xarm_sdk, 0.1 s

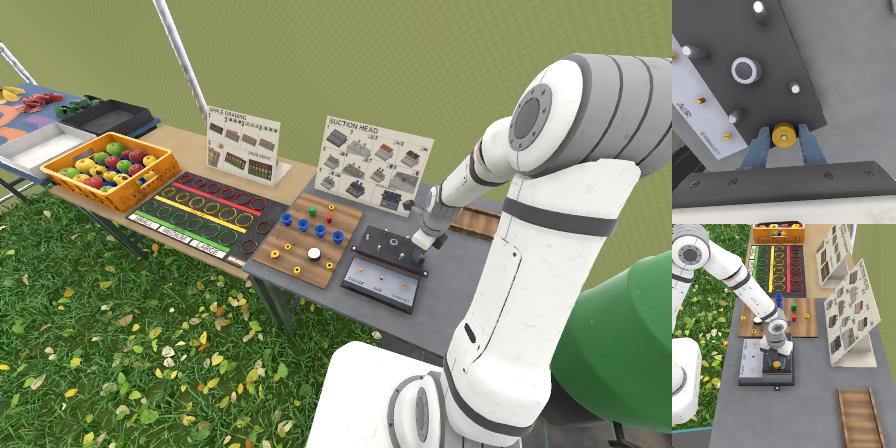R 473 47 102, 0 0 -100, 88 -47 0, 36. Base. Camera -3 172 737, 62 19 -76, 29 -96 0
arm.set_servo_cartesian([472.7, 46.9, 101.7, 180.0, -0.1, 62.2])
arm.set_gripper_position(280)
base.move(0.0, 0.0, 0.0)

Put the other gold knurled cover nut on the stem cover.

arm.set_servo_cartesian([471.8, 46.6, 106.5, 180.0, 0.0, 62.1])
arm.set_gripper_position(327)
